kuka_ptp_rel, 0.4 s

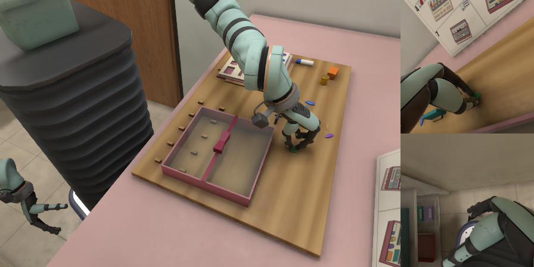R joints -28 13 -19 65 -143 1 -79, 136 -236 551, 67 57 -47, -5 -60 -80, 81, tips 13 -10 103, 18 89 104, 3 90 105. L joints 39 24 -35 75 35 -96 101, 567 213 828, -2 -1 -100, -82 -57 2, 0, tips 13 -31 104, 14 -49 105, 5 -37 63. Torso joints 313. Base. Camera 661 -176 1255, -47 48 -74, 74 68 -2

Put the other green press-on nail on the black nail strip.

R: PTP_REL {A1 0.08, A2 0.00, A3 -0.06, A4 -0.15, A5 0.05, A6 -0.08, A7 0.04}
L: PTP_REL {A1 -1.62, A2 6.49, A3 -2.85, A4 4.34, A5 2.83, A6 8.08, A7 -9.08}
L: SET_thumb({thumb_x 0.4, thumb_y -2.8, thumb_z -0.9})
L: SET_index({index_x 0.5, index_y 2.5, index_z -0.5})
L: SET_middle({middle_x 0.8, middle_y -0.1, middle_z -4.2})
